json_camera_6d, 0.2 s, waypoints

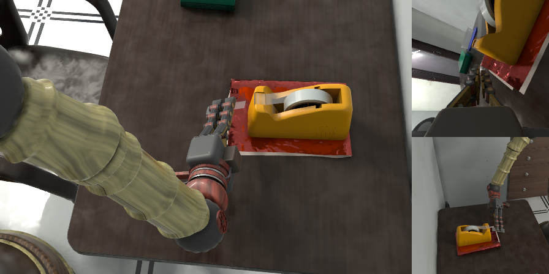R 36 -53 985, 17 -67 72, 37 72 59, 1. Camera 885, -1 -49 -87
{"arm": {"position": [0.036, -0.053, 0.985], "rotation": [0.913, -0.166, -0.373, 0.371, 0.721, 0.586], "gripper": 0.001}}

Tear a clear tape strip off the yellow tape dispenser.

{"arm": {"position": [0.037, -0.052, 0.985], "rotation": [0.909, -0.166, -0.382, 0.375, 0.727, 0.575], "gripper": 0.000}}
